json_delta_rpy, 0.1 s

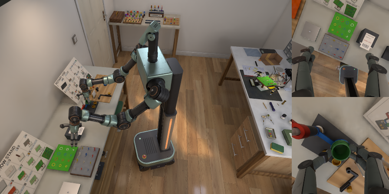R 613 -277 75, 8 -1 -100, 32 -95 3, 40, tips 0 -28 145, 12 29 147, -12 29 146. L 654 238 324, 29 0 -96, 0 -100 0, 126, tips 0 75 145, 12 -74 147, -12 -74 147. Base. Camera 324 923 1384, -16 -64 -75, -97 24 0

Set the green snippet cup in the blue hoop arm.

{"right": {"grip": 0.20, "thumb": {"thumb_x": 0.0, "thumb_y": -6.0, "thumb_z": 2.0}, "index": {"index_x": 0.0, "index_y": 6.0, "index_z": 2.0}, "middle": {"middle_x": 0.0, "middle_y": 5.0, "middle_z": 1.0}}}
